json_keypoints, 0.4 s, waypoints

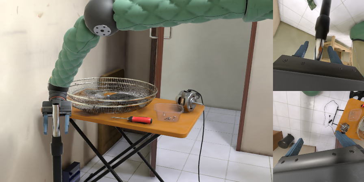R 640 2 1151, 0 0 -100, 0 100 0, 110. L 423 939 635, -75 -6 -66, 7 -100 0, 66. Camera -742 747 1093, 97 -9 -25, -8 -100 4
{"right": {"points": [640.5, 2.5, 1271.1, 640.3, -62.6, 1151.2, 640.4, 67.4, 1151.0]}, "left": {"points": [513.3, 945.7, 713.9, 426.3, 895.9, 635.3, 419.9, 981.2, 634.9]}}

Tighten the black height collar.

{"right": {"points": [641.9, 4.5, 1270.0, 641.6, -60.8, 1150.2, 641.7, 69.2, 1149.9]}, "left": {"points": [513.7, 946.3, 626.6, 426.6, 896.3, 548.2, 420.1, 981.6, 547.7]}}
